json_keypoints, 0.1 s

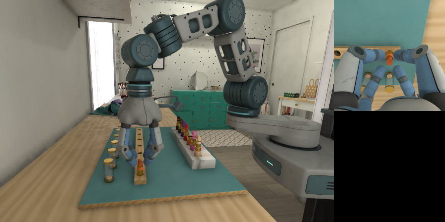R 553 176 75, 0 0 -100, 54 84 0, 30, tips 0 -24 157, 24 0 157, 0 24 157, -24 0 157. Base. Camera 466 597 282, 5 -98 -20, -100 -5 2
{"arm": {"points": [553.5, 175.9, 194.9, 539.9, 155.2, 74.9, 566.8, 196.9, 75.0], "thumb": [0.0, -24.4, 157.1], "index": [24.1, 0.0, 156.9], "middle": [0.0, 24.2, 157.5], "ring": [-24.1, 0.0, 157.0]}, "base": [0.0, 0.0, 0.000]}

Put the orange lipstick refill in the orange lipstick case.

{"arm": {"points": [553.4, 175.8, 174.8, 542.3, 159.0, 54.8, 564.5, 193.3, 54.9], "thumb": [0.0, -20.4, 157.1], "index": [20.2, 0.0, 156.9], "middle": [0.0, 19.2, 157.5], "ring": [-20.1, 0.0, 157.0]}, "base": [0.1, 0.0, 0.000]}
